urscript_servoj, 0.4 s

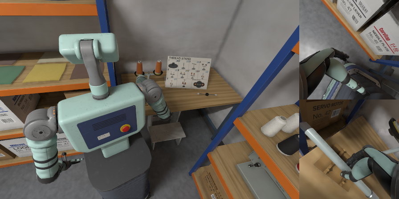R joints 1 26 3 131 69 -131 78, 343 -305 848, -26 10 -96, 93 -25 -27, 14, tips 13 25 104, 18 51 105, 4 51 106. L joints -10 18 -6 53 94 -47 31, 195 262 505, 6 -90 -43, -42 -42 81, 81, tips 13 10 103, 18 -89 104, 3 -89 105. Torso joints 263. Base. Camera -426 37 1657, 61 -36 -70, -46 -89 6
servoj([0.0229, 0.4609, 0.0505, 2.2926, 1.2123, -2.2945, 1.3617]) # right
rq_move(210) # right
set_thumb([0.013, 0.025, 0.104]) # right
set_index([0.018, 0.051, 0.105]) # right
set_middle([0.004, 0.051, 0.106]) # right
servoj([-0.1761, 0.3123, -0.0971, 0.9214, 1.6425, -0.8136, 0.5325]) # left
rq_move(0) # left
set_thumb([0.013, 0.010, 0.103]) # left
set_index([0.018, -0.089, 0.104]) # left
set_middle([0.003, -0.089, 0.105]) # left
set_torso([0.263])
set_base([0.000, 0.000, 0.0000])

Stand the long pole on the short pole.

servoj([0.0042, 0.4329, 0.2322, 2.3695, 1.1875, -2.1658, 1.3675]) # right
rq_move(254) # right
set_thumb([0.015, 0.042, 0.098]) # right
set_index([0.017, 0.040, 0.101]) # right
set_middle([0.004, 0.043, 0.103]) # right
servoj([-0.1754, 0.3120, -0.0969, 0.9201, 1.6429, -0.8137, 0.5316]) # left
set_base([0.000, 0.000, 0.0002])
